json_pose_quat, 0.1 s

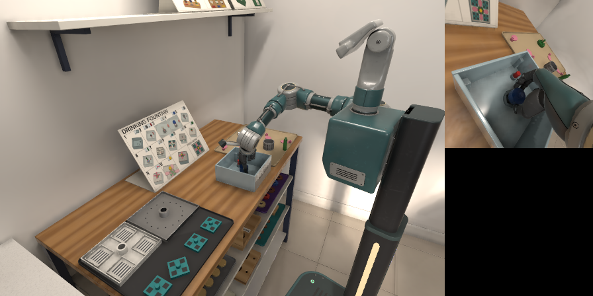R 469 66 928, 0 0 -100, 65 -76 0, 35, tips 7 23 124, 26 71 125, 7 75 126, -10 41 57, -22 41 52. Base. Camera -139 830 1565, 61 -63 -48, -73 -68 -3
{"arm": {"position": [0.469, 0.066, 0.928], "rotation": [0.000, -0.939, -0.345, 0.001], "gripper": 0.035, "thumb": [0.007, 0.023, 0.124], "index": [0.026, 0.071, 0.125], "middle": [0.007, 0.075, 0.126], "ring": [-0.010, 0.041, 0.057], "little": [-0.022, 0.041, 0.052]}, "base": [0.000, 0.000, 0.000]}

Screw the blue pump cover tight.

{"arm": {"position": [0.468, 0.065, 0.928], "rotation": [0.000, -0.939, -0.344, 0.002], "gripper": 0.041, "thumb": [0.008, 0.018, 0.124], "index": [0.026, 0.076, 0.125], "middle": [0.007, 0.079, 0.126], "ring": [-0.010, 0.041, 0.058], "little": [-0.021, 0.041, 0.053]}}
